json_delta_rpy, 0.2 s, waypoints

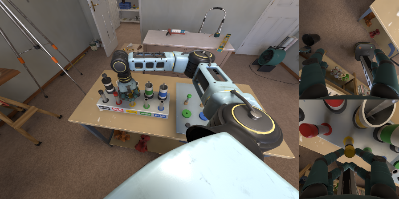R 464 -164 154, -1 -4 -100, -26 -97 4, 20, tips 18 -16 131, 19 20 131, -19 5 127, -19 -6 127. L 442 361 323, 0 0 -100, 0 -100 0, 112, tips 19 66 131, 19 -66 131, -19 -66 131, -19 66 131. Base. Head -35 52. Camera 115 -43 589, 50 -36 -79, -58 -81 0

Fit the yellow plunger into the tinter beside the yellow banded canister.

{"right": {"position": {"x": 0.2, "y": 0.0, "z": -1.9}, "rotation": {"roll": 0.1, "pitch": -0.4, "yaw": 0.0}, "grip": 0.20, "thumb": {"thumb_x": 0.0, "thumb_y": -2.4, "thumb_z": 0.2}, "index": {"index_x": 0.0, "index_y": 2.1, "index_z": 0.0}, "middle": {"middle_x": 0.0, "middle_y": 2.2, "middle_z": 0.3}, "ring": {"ring_x": 0.0, "ring_y": -2.2, "ring_z": 0.3}}, "left": {"position": {"x": 0.1, "y": 0.3, "z": -0.1}, "rotation": {"roll": 0.0, "pitch": -0.1, "yaw": 0.0}}, "base": {"forward": 0.3, "left": 0.4, "turn_left": 0.0}, "head": {"pan": 0.4, "tilt": -0.1}}
